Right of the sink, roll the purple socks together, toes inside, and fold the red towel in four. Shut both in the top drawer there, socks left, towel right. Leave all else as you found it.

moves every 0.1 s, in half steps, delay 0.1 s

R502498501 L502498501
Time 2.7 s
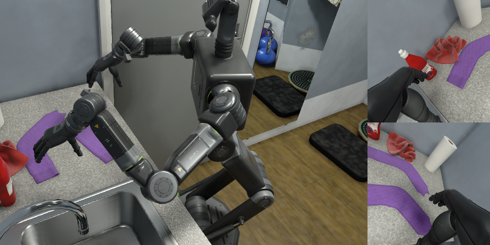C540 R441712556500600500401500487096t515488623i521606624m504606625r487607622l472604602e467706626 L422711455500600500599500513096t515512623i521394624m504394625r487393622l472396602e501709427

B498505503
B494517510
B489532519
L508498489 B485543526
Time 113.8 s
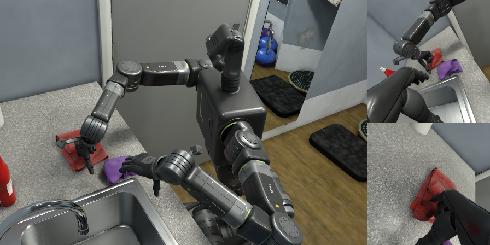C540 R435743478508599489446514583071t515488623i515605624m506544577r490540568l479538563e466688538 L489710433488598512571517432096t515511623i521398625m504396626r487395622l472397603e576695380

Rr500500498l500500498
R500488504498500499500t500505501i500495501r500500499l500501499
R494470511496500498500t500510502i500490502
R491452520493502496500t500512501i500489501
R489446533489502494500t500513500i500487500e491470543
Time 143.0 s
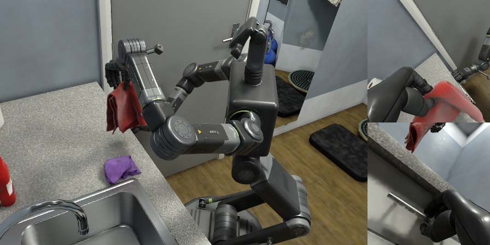C540 R451780559420534451471406482021t515528624i521563626m504563625r487562622l472566609e537744637 L464685517500600500551500414003t518467624i522448626m504449627r487453622l472451610e508665431

Rt500504500i500494500m500495500r500494499l500495500
Rt500504500i500494500m500495500r500494499l500495500
Rt500505500i500494500m500495500r500494500l500495500
Rt500500499i500494500m500495500l500495500
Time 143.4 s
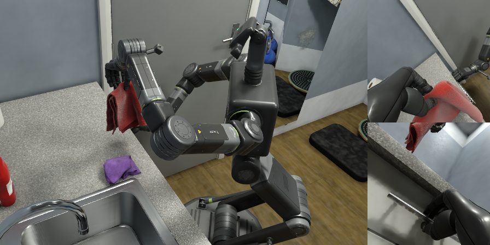C540 R451780559420534451471406482010t515532624i521557626m504557625r487555621l472560609e537744637 L464685517500600500551500414003t518467624i522448626m504449627r487453622l472451610e508665431

Rt500499500m500495500r500498500l500495500
R503496499t501510498i500495498m500499499r500498500l500494500
R506496501t502525491i499489494m501496497
R509498505t505538481i499483490m501493495
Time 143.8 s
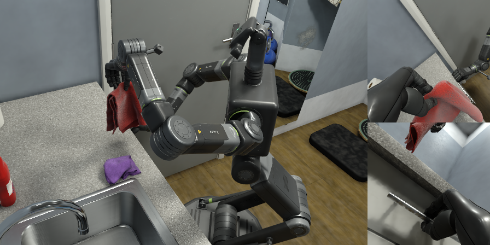C540 R451780559420534451471406482003t515533624i521550626m504552625r487550622l472554609e537744637 L464685517500600500551500414003t518467624i522448626m504449627r487453622l472451610e508665431

R514494508t506541476i498483489m501492495l502496499
R519492510i499482490m500493497r500499500l502495498
R525490513t506537478r500498500
R532490517t506538477
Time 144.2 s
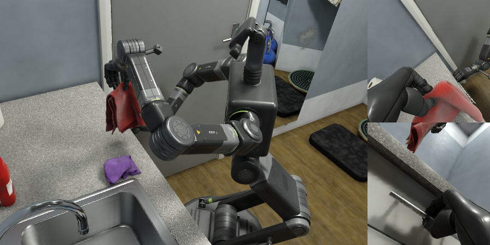C540 R452781559420535452471406481000t515539623i521547623m505547622r487549622l471554610e538744638 L463685517500600500551500414003t518467624i522448626m504449627r487453622l472451610e508665431

R538490523r502493497l502495498
R545488527499500497500r501495497
R548488528
R549488531500500496500
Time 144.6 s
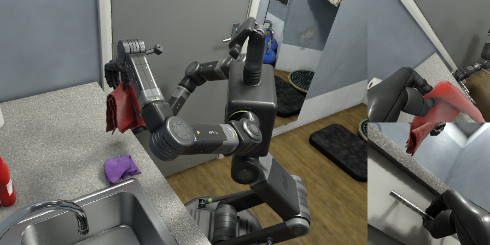C540 R457781562420535452470406481000t514539623i520547623m504546622r488547621l471554610e541743641 L464685517500600501551500414003t518467624i522448626m504449627r487453622l472451610e508665431

R554488534501502494500
R561488538502502492500
R571486545503500490500t507539477
R578486549503500490500
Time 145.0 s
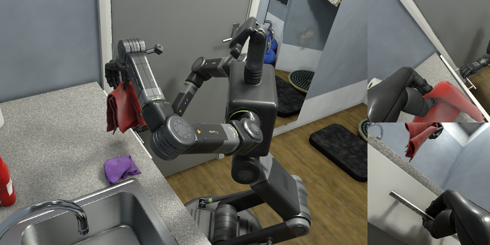C540 R467781569421540453467408479000t514539623i520547623m504546622r487547621l471554610e549739649 L464685517500600500551500414003t518467624i522448626m504449627r487453622l472451610e508665431

R583486552505500491500r501497499e557454549
R583486552505500491500l501496499e557450547
R583484552504500488500
R582484551504502488500r500499499
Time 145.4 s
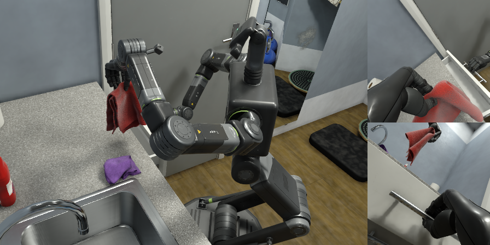C540 R483782578424547454461412475000t515539623i520547623m504545622r488546621l472553610e560732658 L464685518500600500551500414003t518467624i522448626m504449627r487453622l472451610e508665431

R578484549503502490500
R576484548504500493500
R569484544504500493500r501497499
R560484540502500492500
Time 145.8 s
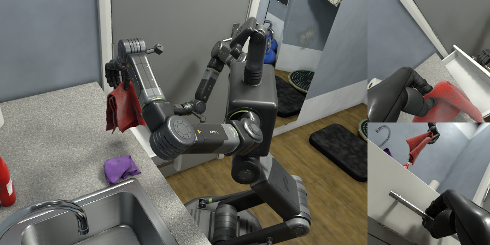C540 R499782588428554457455416471000t515539623i520547623m504545622r487547621l471553610e572723664 L464685518500600500551500414003t518467624i522448626m504449627r487453622l472451610e508665431

R547484530
R533484523499500497500r500499500l501496499
R518484512
Rr500501500
